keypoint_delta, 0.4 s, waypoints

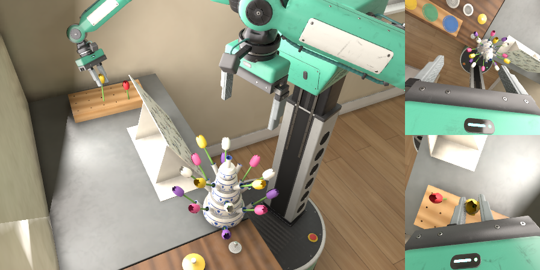R -392 875 1234, 39 87 -30, -58 -3 -81, 24. L 99 442 547, -1 100 0, -69 -1 73, 110. Base. Camera 1862, 1 69 73, 100 -2 0

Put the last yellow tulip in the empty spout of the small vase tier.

R545457417483509505497503507 L499500499502501501502499501 B501500500
